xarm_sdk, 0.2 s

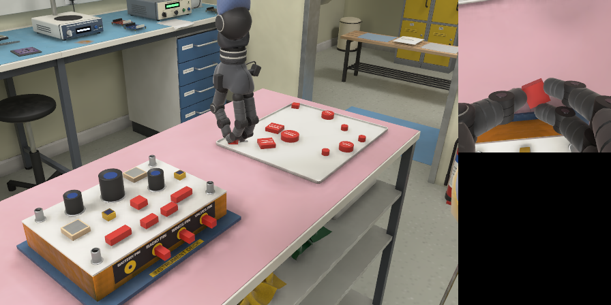R 711 -189 150, 1 1 -100, -97 23 0, 13, tips 0 -20 175, 15 19 178, -15 11 175. Base. Camera 108 608 616, 54 -70 -46, -79 -61 0
arm.set_servo_cartesian([710.8, -188.7, 150.0, -179.7, 0.6, -103.1])
arm.set_gripper_position(72)
arm.move_thumb(0.0, -20.3, 175.4)
arm.move_index(15.2, 18.9, 178.4)
arm.move_middle(-15.2, 11.1, 175.3)
base.move(0.0, 0.0, 0.0)

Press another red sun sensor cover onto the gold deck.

arm.set_servo_cartesian([725.9, -128.4, 150.5, -179.5, 1.0, -102.6])
arm.set_gripper_position(0)
arm.move_thumb(0.0, -2.8, 167.7)
arm.move_index(15.2, -7.1, 167.4)
arm.move_middle(-15.2, 9.1, 175.3)
